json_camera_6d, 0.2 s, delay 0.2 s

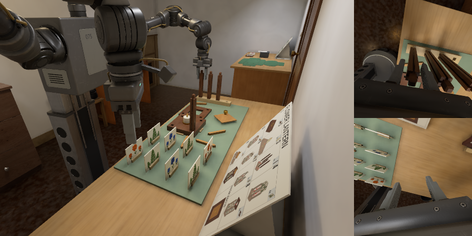R -98 27 439, 1 89 46, 4 46 -88, 58. L 159 -261 1245, 1 89 46, 88 21 -42, 38. Base. Camera 1312, -1 -89 -46
{"right": {"position": [-0.098, 0.027, 0.439], "rotation": [0.999, -0.023, 0.029, 0.036, 0.464, -0.885], "gripper": 0.058}, "left": {"position": [0.159, -0.261, 1.245], "rotation": [0.475, -0.412, 0.777, 0.880, 0.213, -0.425], "gripper": 0.038}, "base": [0.000, 0.000, 0.000]}

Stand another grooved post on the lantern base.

{"right": {"position": [-0.099, 0.027, 0.439], "rotation": [0.999, -0.022, 0.030, 0.036, 0.463, -0.885], "gripper": 0.058}, "left": {"position": [0.159, -0.261, 1.245], "rotation": [0.475, -0.413, 0.777, 0.880, 0.211, -0.425], "gripper": 0.000}, "base": [0.000, 0.000, 0.000]}
